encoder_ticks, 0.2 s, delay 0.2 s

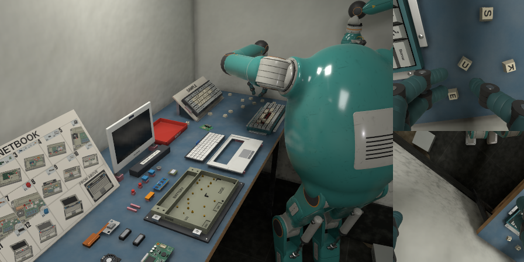R joints 18 141 22 134 -40 68 140, 290 -231 263, 0 0 -100, 0 100 0, 126, tips 0 -75 146, 12 74 147, -12 74 147. L joints 94 31 -64 67 -102 93 91, 578 52 64, -1 1 -100, 79 61 0, 23, tips 0 21 146, 12 -20 147, -12 -19 147. Torso joints 439. Base. Camera -949 759 710, 86 -21 -46, -25 -97 -2
2257,3652,2300,3574,1592,2826,3642,126,0,-75,146,12,74,147,-12,74,147,3120,2398,1325,2805,888,3104,3087,23,0,21,146,12,-20,147,-12,-19,147,439,0,0,2048

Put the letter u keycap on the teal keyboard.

2257,3652,2300,3573,1592,2826,3642,126,0,-75,146,12,74,147,-12,74,147,3098,2393,1311,2784,872,3069,3027,23,0,21,146,12,-20,147,-12,-19,147,440,0,0,2048
